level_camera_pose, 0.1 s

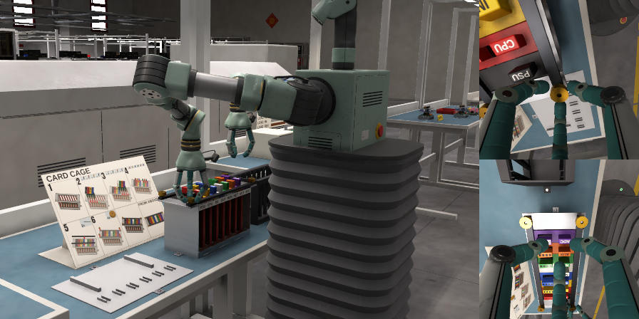R 1 341 1812, 1 100 -1, 42 -1 -91, 34, tips 0 -25 147, 22 12 147, -21 13 146. L -140 427 1523, 0 100 0, 93 0 -38, 28, tips 0 21 146, 19 -13 146, -19 -9 145. Base. Camera 627, 0 20 98, 100 -2 0
R500585703501600499542499409034t500500500i500500500m500500500 L465607631500600500593500462028t500500500i500500500m500500500 B500500500

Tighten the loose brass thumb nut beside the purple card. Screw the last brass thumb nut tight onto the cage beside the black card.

L465601631500600500594500465028
